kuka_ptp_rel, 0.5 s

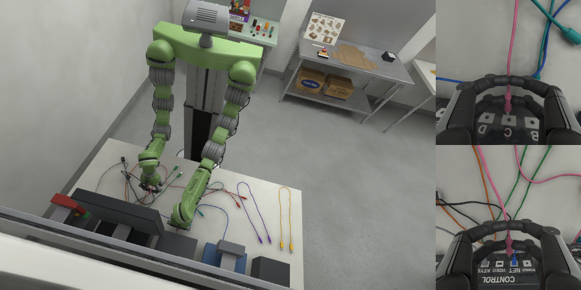R joints -12 12 22 91 105 162 29, 534 -107 90, 12 0 -99, 0 100 0, 0, tips 18 -6 131, 18 4 131, -18 11 129, -18 -10 129. L joints -9 40 25 25 150 111 62, 650 83 29, -3 -10 -99, 0 99 -10, 0, tips 18 6 130, 18 -5 130, -18 -10 129, -18 10 129. Torso joints 744. Base. Camera 894 191 1124, -59 -2 -81, -23 96 14

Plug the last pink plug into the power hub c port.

R: PTP_REL {A1 0.00, A2 -0.07, A3 0.08, A4 0.03, A5 -0.05, A6 0.05, A7 -0.05}
L: PTP_REL {A1 0.49, A2 5.77, A3 -5.62, A4 -2.32, A5 1.95, A6 -3.51, A7 1.46}
